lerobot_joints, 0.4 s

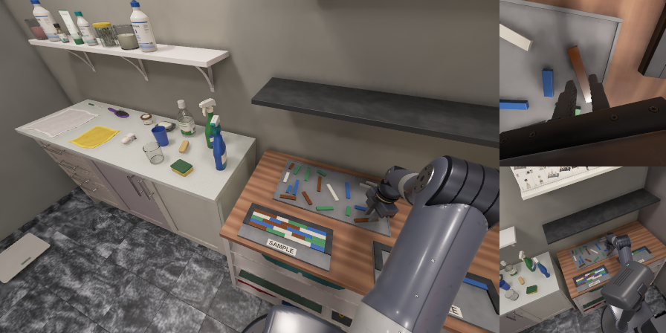R joints 10 54 68 0 57 -127, 596 -95 866, 0 0 -100, -89 -45 0, 22. Torso joints 505. Base. Camera 17 186 1535, 67 29 -69, 40 -92 0
{"j1.pos": 10.1, "j2.pos": 54.3, "j3.pos": 68.4, "j4.pos": -0.1, "j5.pos": 57.5, "j6.pos": -126.8, "grip.pos": 20, "t1.pos": 504.5, "forward.pos": 0.0, "left.pos": 0.0, "turn_left.pos": 0.0}

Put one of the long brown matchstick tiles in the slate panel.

{"j1.pos": 10.2, "j2.pos": 56.5, "j3.pos": 68.8, "j4.pos": 0.2, "j5.pos": 54.6, "j6.pos": -127.1, "grip.pos": 20, "t1.pos": 504.5, "forward.pos": 0.0, "left.pos": -0.1, "turn_left.pos": 0.0}
